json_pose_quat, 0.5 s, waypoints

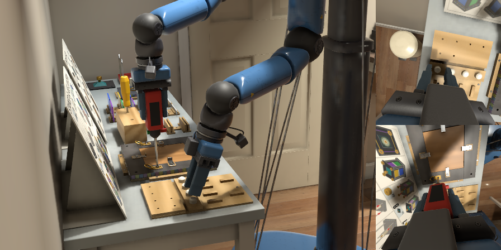R 493 217 179, 0 0 -100, -99 -16 0, 46. L 418 424 55, 34 4 -94, 12 -99 0, 32. Base. Camera 525 1508 585, -9 -94 -33, -99 11 -5
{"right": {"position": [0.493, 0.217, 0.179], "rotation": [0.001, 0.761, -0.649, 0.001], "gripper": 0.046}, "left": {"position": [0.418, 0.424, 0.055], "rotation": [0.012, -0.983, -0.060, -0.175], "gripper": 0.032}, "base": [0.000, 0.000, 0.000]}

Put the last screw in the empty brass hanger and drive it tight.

{"right": {"position": [0.493, 0.216, 0.170], "rotation": [-0.002, 0.761, -0.649, 0.000], "gripper": 0.037}, "left": {"position": [0.419, 0.425, 0.054], "rotation": [0.011, -0.983, -0.060, -0.174]}}
